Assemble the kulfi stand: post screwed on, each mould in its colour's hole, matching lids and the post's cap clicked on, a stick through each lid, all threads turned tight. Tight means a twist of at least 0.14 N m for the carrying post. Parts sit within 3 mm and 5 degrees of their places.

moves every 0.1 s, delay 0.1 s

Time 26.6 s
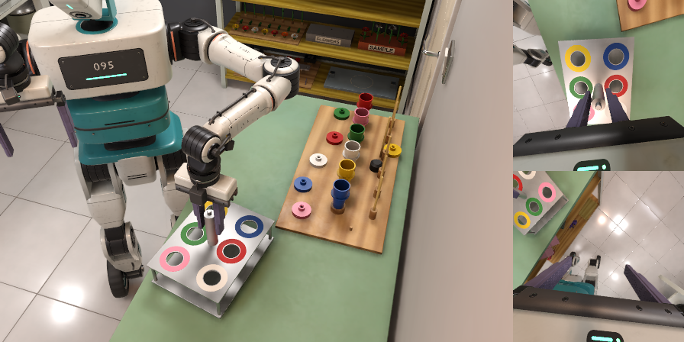C546 R376690451500600500402500478128e302635460 L469732427500600500596500471036e511669490

L500500500500450500500
L500500500500448500500e501497502
L500500500500448500500
L500500500500449500500
L500500500500449500500
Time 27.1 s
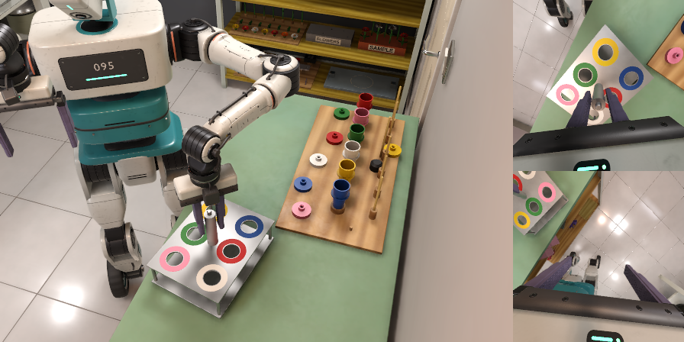C546 R376690451500600500402500478128e302636460 L469732427500600500578500562036e511668490

L500500500500448500500e499496499
L500500500500448500500
L500500500500449500500
L500500500500449500500e499499499
L500500500500448500500
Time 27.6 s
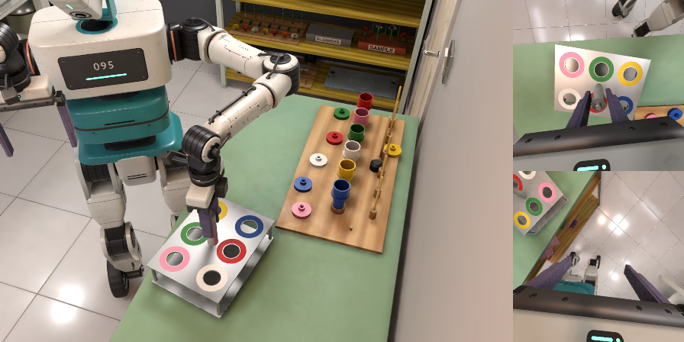C546 R376690451500600500402500478128e302635460 L469732427500600500503500600036e511667490

L500500500500448500500e500496501
L500500501500449500500
L500500500500449500500
L500500500500448500500e499498499
L500500500500448500500
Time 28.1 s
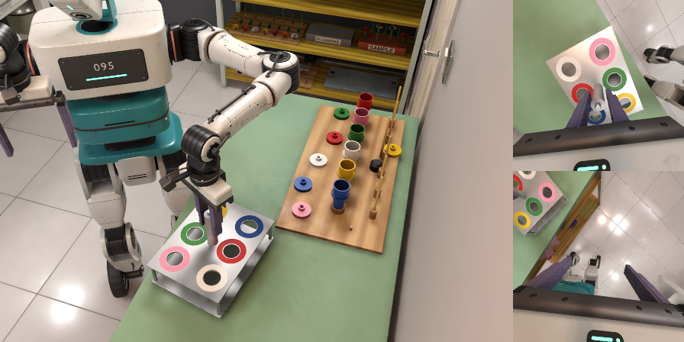C546 R376690451500600500402500478128e302636460 L469732427500600500419500558036e511666490

L500499500500449500500e500496501
L500500500500449500500
L500500500500448500500
L500500500500448501500e500495501
L500500500500449501500
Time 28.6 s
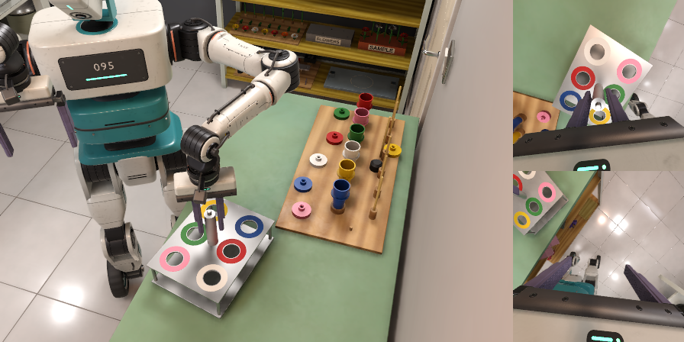C546 R376690451500600500402500478128e302636460 L469732427501600500406500465036e511664490

L500500500500449500500
L500501500500449500500
L500500500500448500500e499495500
L500500500500448500500
L499500500500449500500
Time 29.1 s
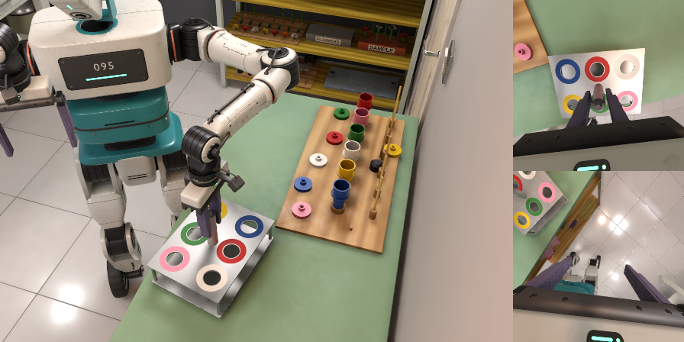C546 R376690451500600500402500478128e302636460 L470732427500600500476500403036e510662490

L500500500500449500500
L500500500500448500500e500496501
L500500500499452500500
L500500500499470500500
hold
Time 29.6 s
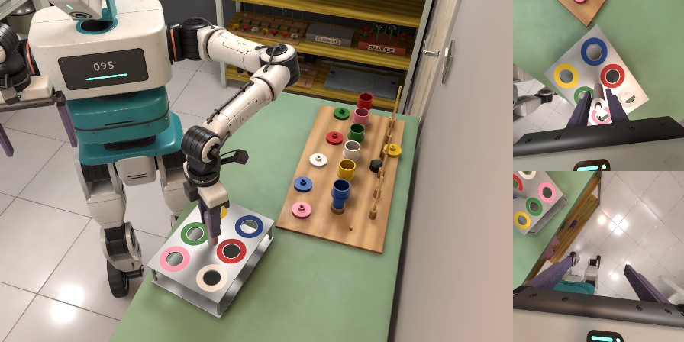C546 R376690451500600500402500478128e302635460 L469732427500600500562500421036e510661491

hold
L500500500500500500483
hold
hold
hold
hold
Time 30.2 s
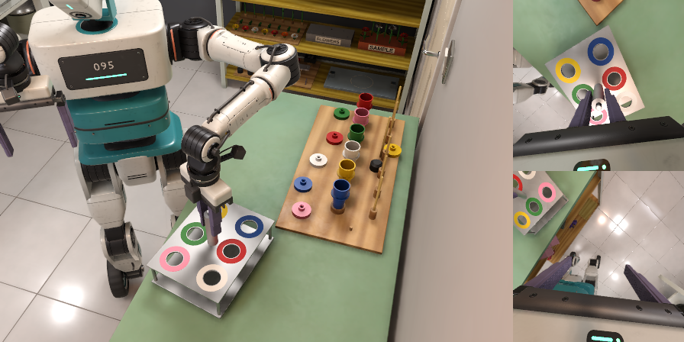C546 R376690451500600500402500478128e302635460 L470732427500600500565500424026e510661491

hold
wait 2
L500500500500522500504
L500500500500544500500e500500500
L500500500500551500500
L500500500500551500500
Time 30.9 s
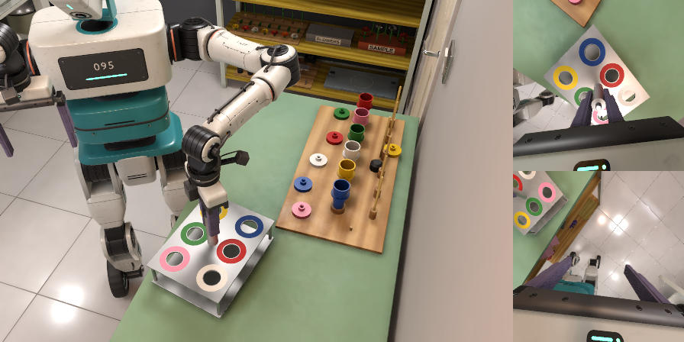C546 R376690451500600500402500478128e302635460 L470732427500600500528500404026e510662491

L500500500500551500500
L500500500500552500500
L500500500500552500500e500501500
L500500500500551499500
L500500500500551499500
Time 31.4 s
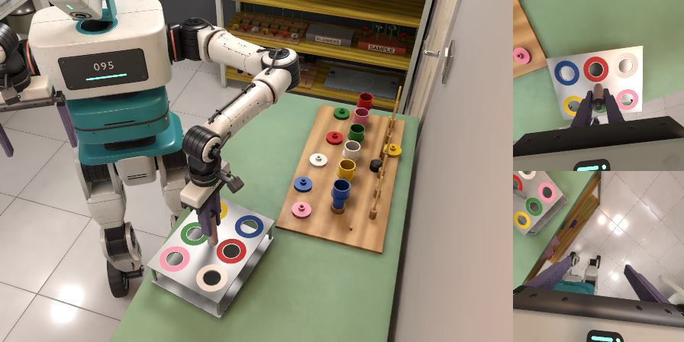C546 R376690451500600500402500478128e302636460 L469732427500600500437500423026e511664490

L500500500500552500500
L500500500500552500500e500500500
L500500500500552499500
L500500500500552499500
L500500500500552500500
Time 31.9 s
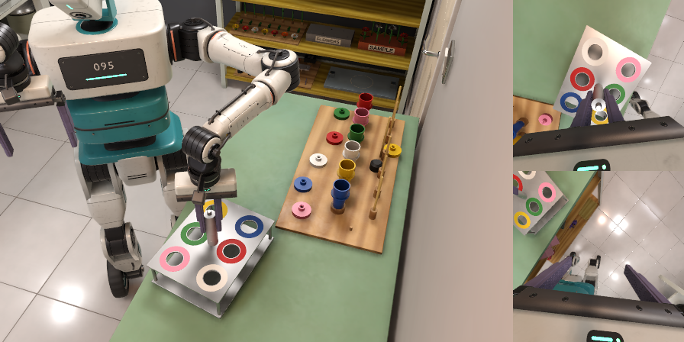C546 R376690451500600500402500478128e302635460 L469732427500600500402500519026e511666490

L500500500500551500500e500501500
L500500500500551500500
L500500500500552500500
L500500500500552500500e500500500
L500500500500552500500
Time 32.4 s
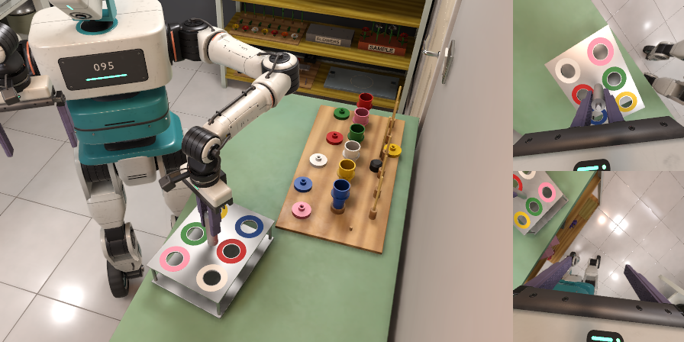C546 R376690451500600500402500478128e302636460 L469732427500600500460500592026e511667490

L500500500500551500500
L500500500500551500500
L500500500500552500500e501501501
L500500500500552500500
L500500500500552500500
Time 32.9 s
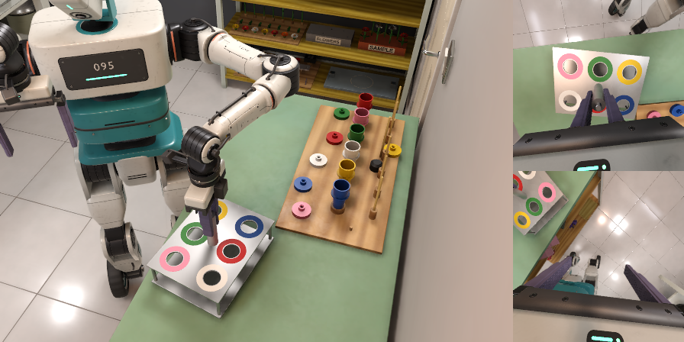C546 R376690451500600500402500478128e302635460 L469732427500600500545500589026e511668490

L500500500500552500500e500500500
L500500500500551500500
L500500500500551500500
L500500500500552500500
L500500500500552500500e500500500
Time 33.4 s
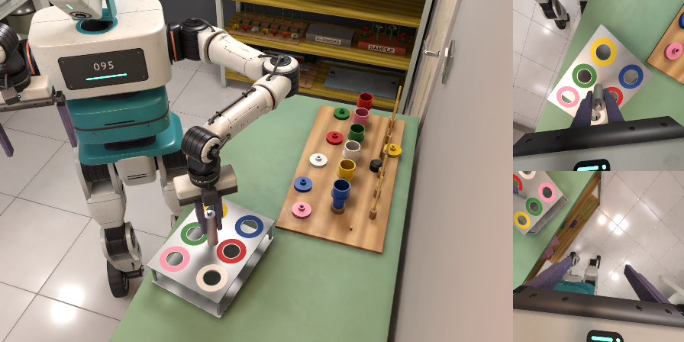C546 R376690451500600500402500478128e302635460 L469733427500600500599500513026e511669490

L500500500500548500500
L500500500500530500500
hold
hold
L500500500500500500500
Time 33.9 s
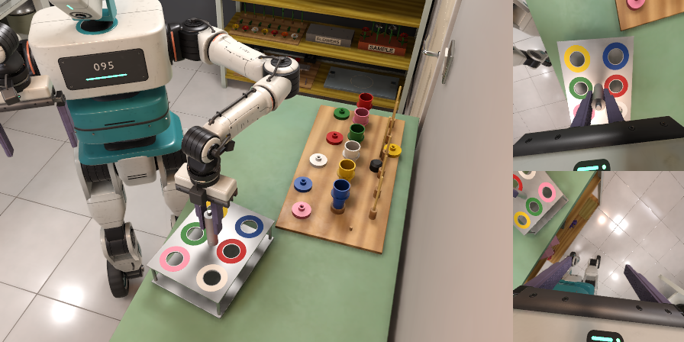C546 R376690451500600500402500478128e302636460 L469733427500600500591500458026e511669490

hold
L500500500500500500510
hold
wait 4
L500500500500497500500
L500500500500479500500
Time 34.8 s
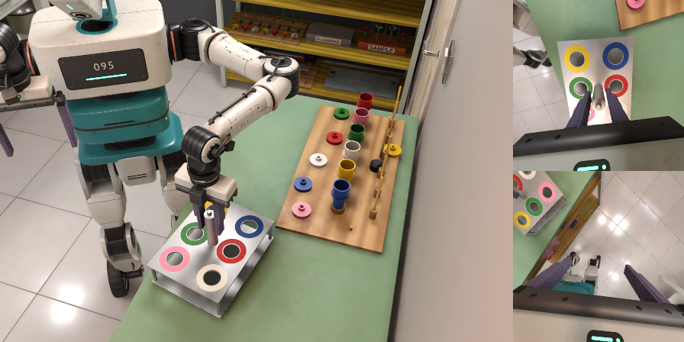C546 R376690451500600500402500478128e302635460 L469733427500600500591500460036e511669490

L500500500500459500500e499497499
L500500500500450500500
L500499500500449500500
L500500500500449500500e499498499
L500500500500448500500
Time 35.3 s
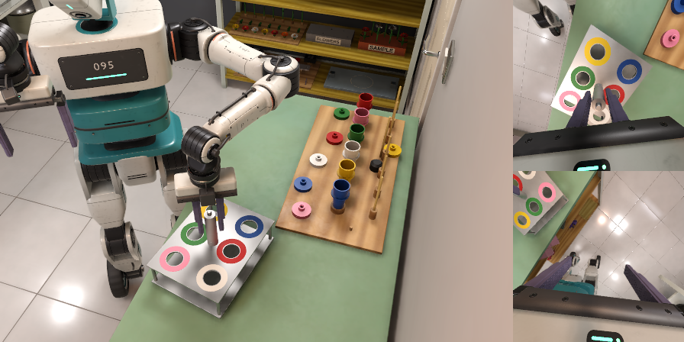C546 R376690451500600500402500478128e302635460 L469732427500600500593500536036e511668490

L500500500500448500500
L500500500500449500500e501497502
L500500500500449500500
L500500500500449500500
L500500500500449500500
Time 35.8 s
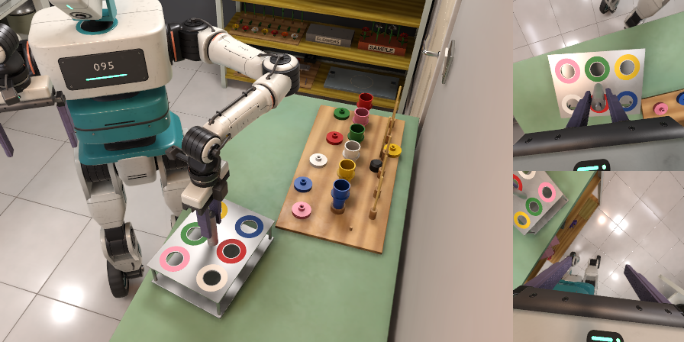C546 R376690451500600500402500478128e302636460 L469732427500600500523500597036e511668490

L500500500500449500500e500495501
L500500500500448500500
L500500500500448500500
L500500500500449500500
L500500500500449500500e499497499
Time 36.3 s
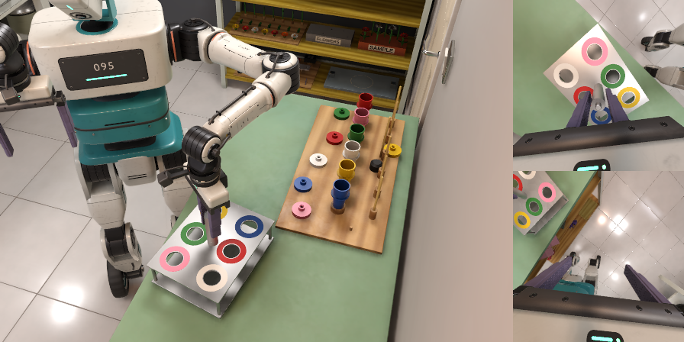C546 R376690451500600500402500478128e302636460 L469733427500600500433500574036e511667490

L500500500500449500500
L500499500500449500500
L500500500500449500500e499496500
L500500500500448500500
L499500500500448500500
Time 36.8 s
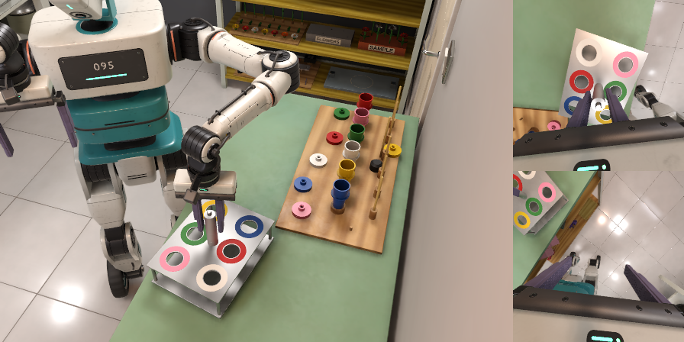C546 R376690451500600500402500478128e302636460 L469732427500600500403500477036e511665490

L500500500500449500500e500496501
L500500500500449500500
L500500500500449500500
L500500500500449501500
L500500500500449500500e500496501
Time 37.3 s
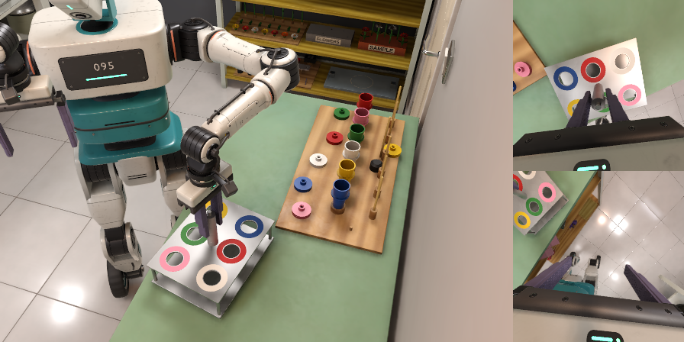C546 R376690451500600500402500478128e302636460 L469732427500600500455500411036e510664490

L500500500500448500500
L499500500499448500500
L500500500499449500500e500496501
L500500500500453500500
L500500500500470500500
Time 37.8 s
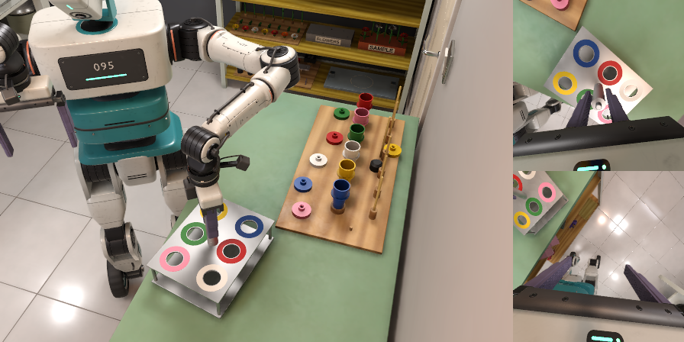C546 R376690451500600500402500478128e302636460 L469732427500600500547500412036e510662490

hold
hold
L500500500500500500483
hold
hold
hold
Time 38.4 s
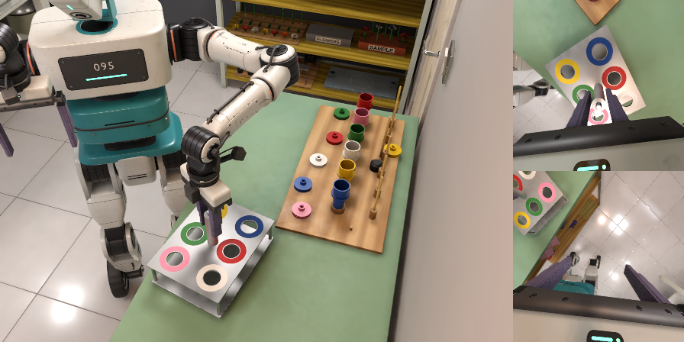C546 R376690451500600500402500478128e302636460 L469732427500600500562500422035e510662490

hold
hold
hold
L500500500500500500504
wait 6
L500500500500519500500
L500500500500538500500e501500501
L500500500500545500500
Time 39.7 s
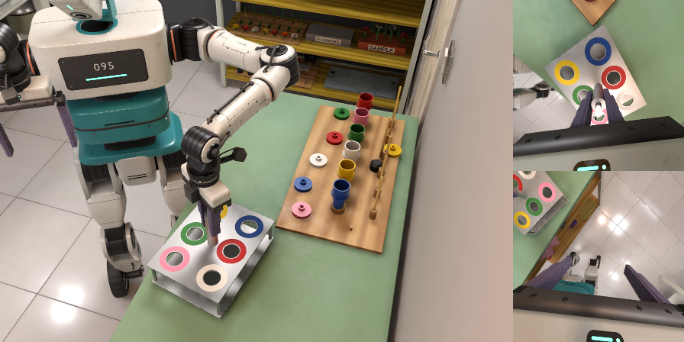C546 R376690451500600500402500478128e302636460 L469732427500600500538500408026e510662490

L500500500500545500500
L500500500500545500500
L500500500500546500500
L500500500500546500500e500500500
L500500500500545500500
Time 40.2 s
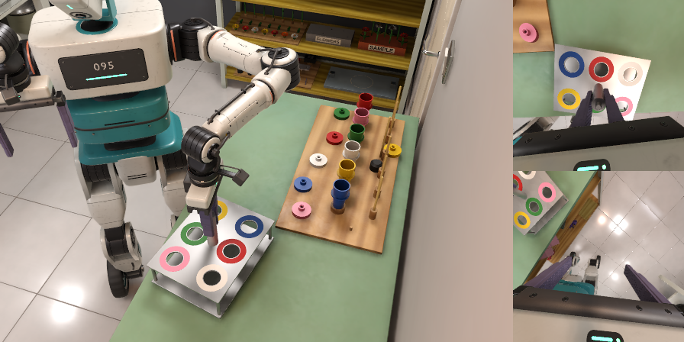C546 R376690451500600500402500478128e302636460 L469733427500600500463500407026e511664490

L500500500500545500500
L500500500500544500500
L500501500500535500500
L500503500500525500500e500500500
L500504500500520500500
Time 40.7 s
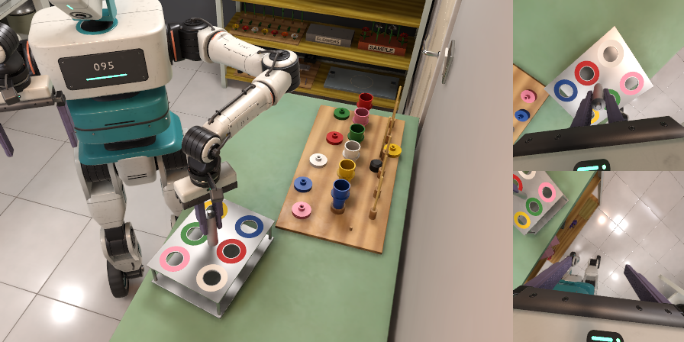C546 R376690451500600500402500478128e302635460 L469733427500600500408500461026e511665490

L500506500500520500500
L500506500500522500500
L500506500500523500500
L500506500500524500500
L500506500500525500500
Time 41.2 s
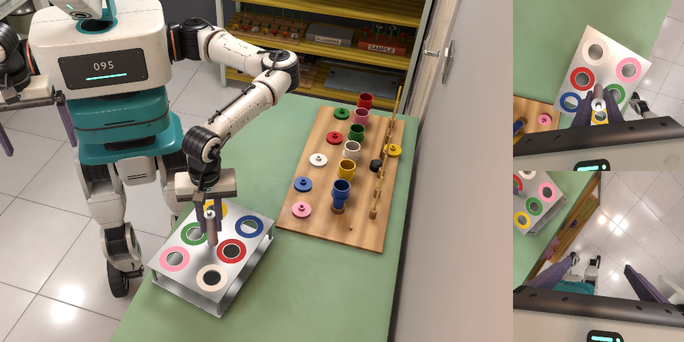C546 R376690451500600500402500478128e302635460 L469733427500600500400500497026e511666490

L500506500500525500500e500500500
L500506500500525500500
L500506500500525499500
L500506500500524500500
L500506500500518500500
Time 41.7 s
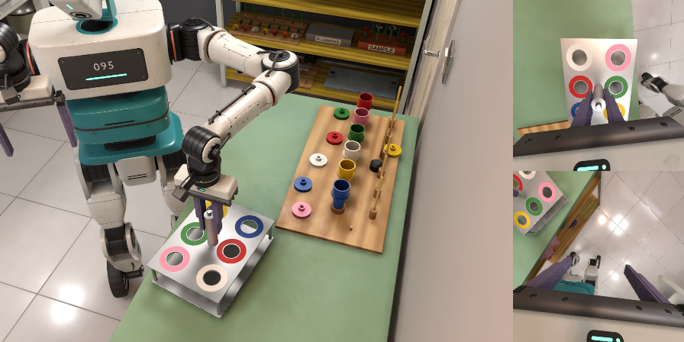C546 R376690451500600500402500478128e302636460 L469733427500600500410500543026e511666490

L500506500500512499500
L500506500500509500500
L500506500500508500500
L500506500500508500500
L500506500500509500500
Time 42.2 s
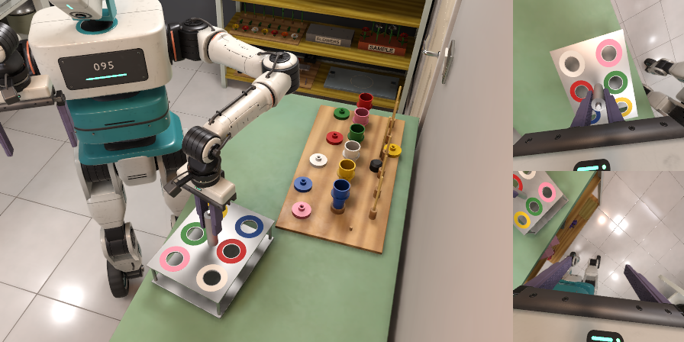C546 R376690451500600500402500478128e302636460 L469733427500600500422500563026e511667490

L500506500500515500500
L500506500500521500500
L500506500500524500500e500500500
L500506500500525500500
L500506500500525500500
